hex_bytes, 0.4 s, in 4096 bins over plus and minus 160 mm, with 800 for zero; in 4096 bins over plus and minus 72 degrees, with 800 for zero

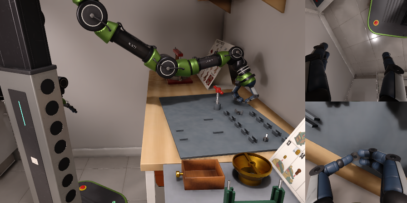R 437 429 1066, 0 100 0, -72 0 70, 11, tips 0 -16 129, 12 12 131, -12 13 131. L -571 593 1312, 15 95 26, -48 30 -82, 126, tips 0 75 145, 12 -74 147, -12 -74 147. Base. Camera 1339, -1 36 93, 100 4 0

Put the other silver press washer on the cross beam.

7C18BF7A68017F27EBFFF80080C80480080B80F800800800800800800800800800000800800800800800800800800800800800800
